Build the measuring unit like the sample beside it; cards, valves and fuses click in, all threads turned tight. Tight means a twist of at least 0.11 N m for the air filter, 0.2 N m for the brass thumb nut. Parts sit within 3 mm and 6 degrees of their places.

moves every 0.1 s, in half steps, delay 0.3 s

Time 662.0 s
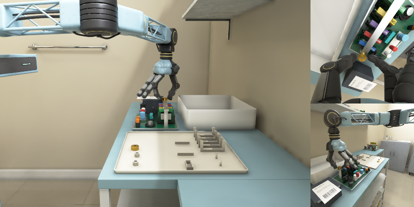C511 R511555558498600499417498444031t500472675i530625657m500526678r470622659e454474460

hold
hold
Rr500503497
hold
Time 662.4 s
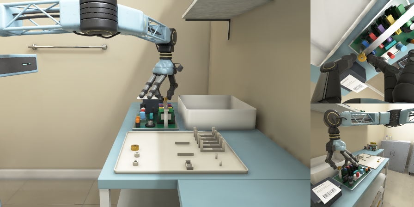C511 R511555558499600498425498434031t500472675i530625657m500526678r470621660e454474460

hold
R500500500500504500500t500502500m500498500r500505496
R500500500500506500500t500504500m500496500e500508498
hold
Rt500504501m500496501
Rt500504501m500496501
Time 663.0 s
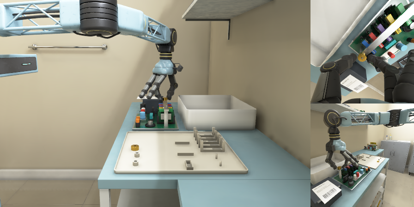C511 R511555558499600498423498436028t500473675i530625657m500524678r470623658e454475460

Rt500499500m500499500
Rt500511496i500497503m500483493r500498502
Rt500522490i500493506m500466483r500494505
Rt500530485i500493506m500456474r500492506
R500498500i500492506r500492506
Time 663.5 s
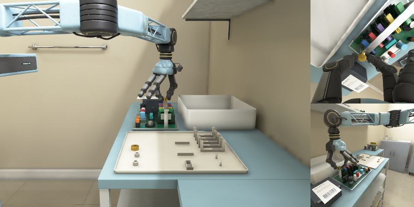C511 R511555558499600498423498436023t500475676i530625657m500522678r470625657e454475460

Rt500530486i500492506m500455474r500492506
Ri500492506r500492505
Ri500492505r500492505
R500498498502502500500i500492505r500492505
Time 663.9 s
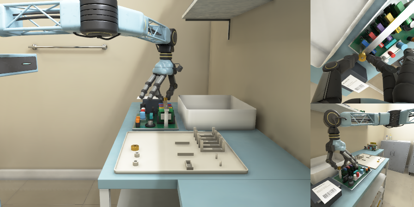C511 R511555558498600498423498437019t500478675i530616664m500520677r470616664e454475460

R500498498502518500500i500492505r500492505
R500498498500536498500i500492505r500492505
R500498500500552498500r500492504
R500496500500564500500
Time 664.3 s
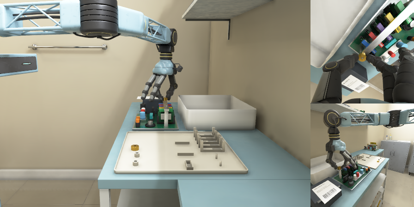C511 R511555558498600499421498438019t500478675i530606671m500520677r470606671e454475460

R500496498500568500500i500499500r500496502e499502496
R500498500500568500500
R498498500500560500500
R498498500500550500500i500497501r500498500
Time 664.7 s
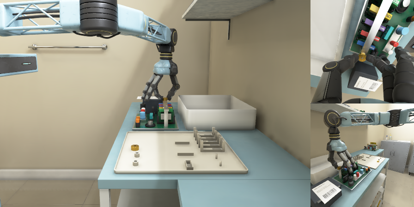C511 R511555558498600499402498481018t500478675i530599675m500520677r470597675e454474460

R500498500500528500500
hold
R498498500502502498500i500498501
hold
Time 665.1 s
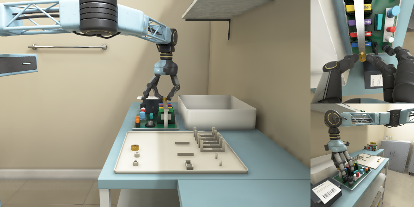C511 R511555558498600500401498516018t500478675i530597675m500520677r470594676e454474459

R500496500500500500500
hold
hold
R500498500500524500500
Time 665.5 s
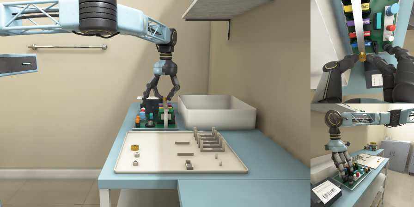C511 R511555558498600500401498517018t500478675i530595676m500520677r470594676e454474459

R500498500500544500500e500500498
R500498500500534500500
hold
hold
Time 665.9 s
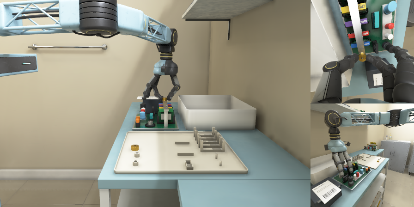C511 R511555558498600500404498527018t500478675i530595676m500520677r470594676e454474459

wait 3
R500496498
hold
hold
R500496500500524500500
R500498500500544500500
R500498500500534500500
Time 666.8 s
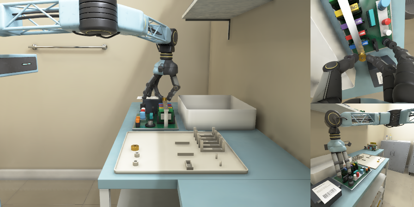C511 R511555558498600501407498536018t500478675i530595676m500520677r470594676e454474459

hold
hold
R500498500500500498500t500522490m500465482
R500498500500498498500t500508498m500487496
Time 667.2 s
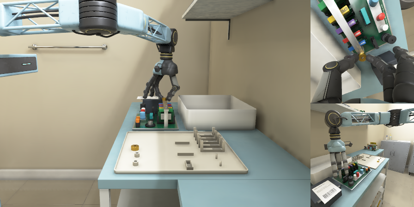C511 R511555558498600501416498554018t500479675i530595676m500520677r470594676e454473459

Rt500499500m500500501
Rm500501500
Rt500500499
Rt500500499m500500499
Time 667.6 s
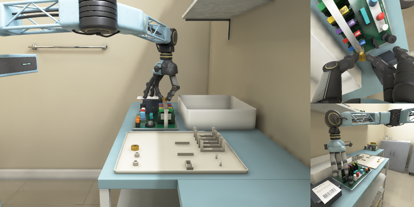C511 R511555558498600501416498554019t500478675i530595676m500520678r470594676e454473459

Rt500497500i500504498m500502499r500504498
Rt500493500i500512494m500506499r500512494
R500498500500502500500t500493501i500519489m500506500r500516491
R500496500t500496501i500518489r500520488
R500490500500502502500i500515489m500501501r500514491
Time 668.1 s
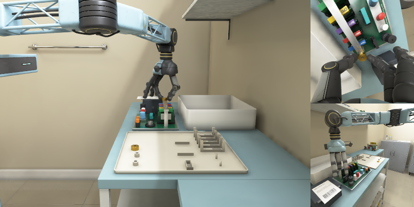C511 R511555558499600501416498554026t500475675i530597675m500524678r470596675e454473459

R500484498i500511491r500510493e500500498
R500474498r500508494e500496498
R497468497i500504496r500506495
R494464485500494500500i500502498
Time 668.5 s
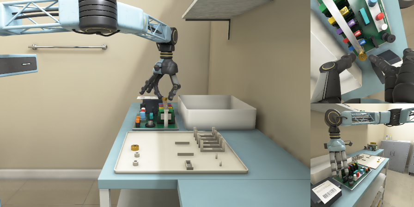C511 R511553558498600501417498555036t500470676i530618662m500529678r470617663e454472459

R491466469500486498500
R487474443500476498500r500501499
R480484422500468500500
R477492407500462500500i500501500e470498415
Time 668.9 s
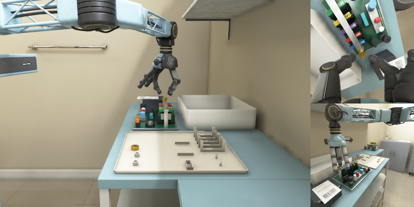C511 R510547556498600501415498552035t500470676i530624657m500528678r470624658e453470457

R473496400500456500500e465500412
R472502396498456500500e458502407
R471504394498456500500e455500410
R472508396498456500500e451502413
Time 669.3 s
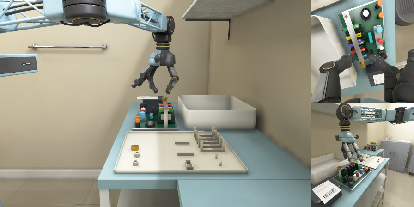C511 R506543539499600501404499529035t500470676i530625656m500528678r470624657e448467442

R472510396500456500500e448504416
R472512396500456502500e444512416
R472514396498456502500e443510423
R472518398498456500500e440508426
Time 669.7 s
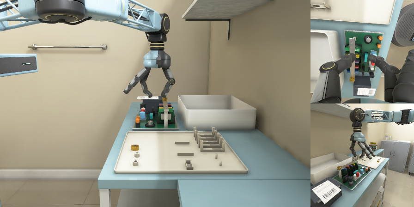C511 R499545514500600500400500492035t500470676i530625657m500528678r470624657e435468418

R473520400500456500500e436508428
R472520398500458500500e435512433
R472522398500458500500e429512432
R473526400500456500500e428514437
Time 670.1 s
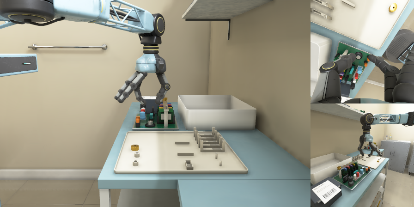C511 R493548494500600500407500463035t500470676i530625657m500528678r470624657e426469405

R473530400500458500500e432514446
R476532405500460500500e431514448
R476534415500464500500e439514459
R480536429500470500500
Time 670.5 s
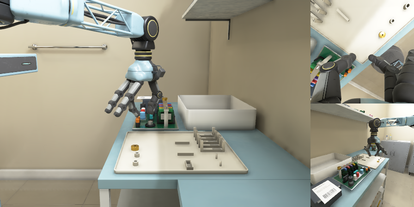C511 R487553472500600500424500435035t500470676i530625657m500528678r470624657e410473390

R485536442498476500500
R491536459498482500500e476520485
R495536477500490500500
R498522490500496500500
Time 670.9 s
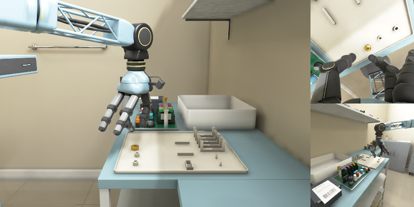C511 R483561455500600501443501418035t500470676i530625657m500528678r470624657e397476380

hold
hold
hold
R500500500
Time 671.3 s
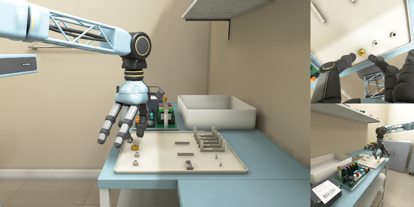C511 R481567450500600501449501414035t500470676i530625657m500528678r470624657e393480378

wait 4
R500502500
hold
hold
hold
R498520502
